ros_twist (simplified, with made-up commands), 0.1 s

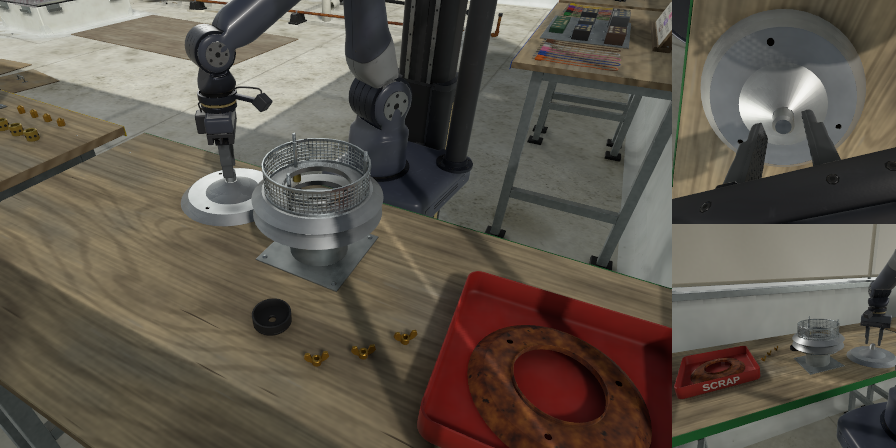R 403 -131 73, 0 0 -100, 70 71 0, 38. Base. Camera 891 510 507, -64 -49 -60, -61 79 0

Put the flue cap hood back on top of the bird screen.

twist: {linear: {x: 0.000, y: -0.002, z: -0.063}, angular: {x: 0.00, y: 0.00, z: 0.00}}
gripper: {position: 0.038}
cmd_vel: {linear: {x: 0.000, y: 0.000}, angular: {z: 0.00}}
